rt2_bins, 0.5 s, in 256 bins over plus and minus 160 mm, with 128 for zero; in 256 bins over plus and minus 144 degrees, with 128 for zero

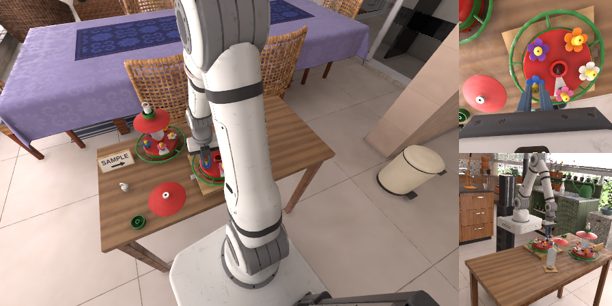R 426 -45 113, 0 0 -100, -27 -96 0, 14. Base. Head -31 52. Camera -12 111 740, 53 -32 -79, -51 -86 0

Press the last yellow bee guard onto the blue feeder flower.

0 128 128 114 128 128 128 255 128 128 128 128 128
